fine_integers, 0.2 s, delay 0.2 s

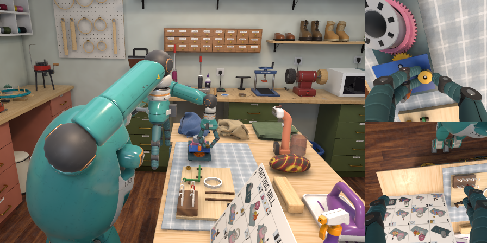R 307 -257 1218, 0 0 -100, 0 100 0, 126, tips 0 -75 146, 12 74 147, -12 74 147. L 439 442 958, -1 1 -100, 97 -23 -1, 16, tips 0 17 144, 12 -16 146, -12 -16 146. Base. Camera 435 -990 1540, -9 95 -30, 100 9 1
30699,-25724,121802,33,31381,54,12610,0,-7490,14558,1151,7365,14673,-1152,7365,14673,43914,44246,95832,-24494,-19431,58,1604,0,1714,14420,1152,-1624,14587,-1152,-1576,14598,0,0,0

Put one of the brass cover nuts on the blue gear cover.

30675,-25688,121791,33,31378,54,12610,0,-7487,14559,1152,7361,14675,-1151,7361,14675,43871,44188,95932,-30645,-7284,-93,57,0,-640,13316,1151,376,13687,-1152,442,13793,-1,-1,-1
